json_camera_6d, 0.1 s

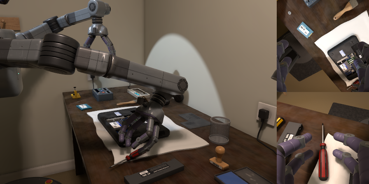R -23 189 779, -52 80 -31, -69 -18 70, 47, tips 22 -33 176, 22 33 176, -22 33 176, -22 -33 176. L -233 -221 1266, 1 97 26, 98 5 -20, 151, tips 22 88 176, 22 -88 176, -22 -88 176, -22 88 176. Camera 1194, -1 -97 -25
{"right": {"position": [-0.023, 0.189, 0.779], "rotation": [-0.502, -0.578, -0.643, -0.692, -0.177, 0.700], "gripper": 0.047, "thumb": [0.022, -0.033, 0.176], "index": [0.022, 0.033, 0.176], "middle": [-0.022, 0.033, 0.176], "ring": [-0.022, -0.033, 0.176]}, "left": {"position": [-0.233, -0.221, 1.266], "rotation": [0.209, -0.252, 0.945, 0.978, 0.047, -0.204], "gripper": 0.151, "thumb": [0.022, 0.088, 0.176], "index": [0.022, -0.088, 0.176], "middle": [-0.022, -0.088, 0.176], "ring": [-0.022, 0.088, 0.176]}}

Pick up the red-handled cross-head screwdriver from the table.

{"right": {"position": [-0.016, 0.185, 0.785], "rotation": [-0.440, -0.665, -0.603, -0.692, -0.177, 0.700], "gripper": 0.047, "thumb": [0.022, -0.034, 0.176], "index": [0.022, 0.033, 0.176], "middle": [-0.022, 0.034, 0.176], "ring": [-0.022, -0.034, 0.176]}, "left": {"position": [-0.233, -0.221, 1.267], "rotation": [0.210, -0.251, 0.945, 0.978, 0.047, -0.204], "gripper": 0.151, "thumb": [0.022, 0.088, 0.176], "index": [0.022, -0.088, 0.176], "middle": [-0.022, -0.088, 0.176], "ring": [-0.022, 0.088, 0.176]}}
